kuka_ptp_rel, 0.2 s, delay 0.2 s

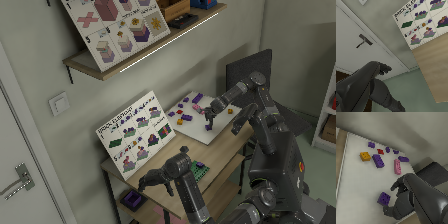R joints 152 50 -107 123 84 -107 116, 509 -261 834, 0 0 -100, 61 -79 0, 29, tips 15 16 125, 15 77 126, 6 44 74, -10 40 66, -22 39 59. L joints 147 69 -69 93 90 -108 24, 500 411 1015, 0 0 -100, -100 0 0, 96, tips 15 12 123, 21 -106 124, 4 -106 125, -13 -107 122, -28 -104 102. Torso joints 54. Base. Camera 78 1090 2001, 36 -71 -61, -91 -41 -7

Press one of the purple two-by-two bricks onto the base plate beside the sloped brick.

R: PTP_REL {A1 -0.43, A2 -0.03, A3 -0.19, A4 0.17, A5 -0.40, A6 0.26, A7 0.32}
R: GRIP(23.9)
R: SET_thumb({thumb_x 0.0, thumb_y 5.3, thumb_z 0.0})
R: SET_index({index_x 0.1, index_y -5.4, index_z 0.0})
